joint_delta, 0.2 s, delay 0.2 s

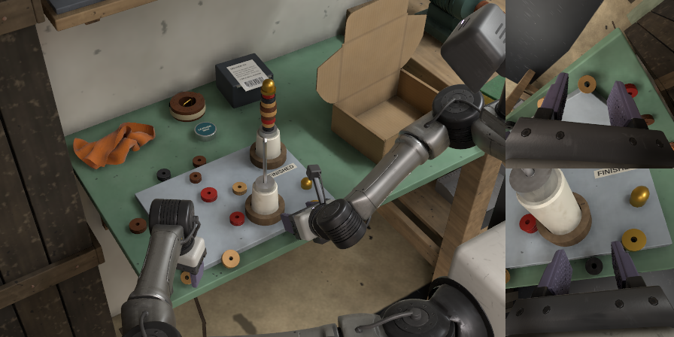R joints 85 0 -110 100 -149 87 112, 518 99 853, 79 0 -61, 0 -100 0, 54. L joints 76 64 -85 99 -96 80 165, 518 382 851, 5 -5 -100, 77 64 0, 54. Torso joints 490. Base. Camera -318 708 1989, 62 -37 -69, -52 -85 -1

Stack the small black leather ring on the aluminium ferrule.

R489496490490490497501460 L500500500501500500500500 B500500500
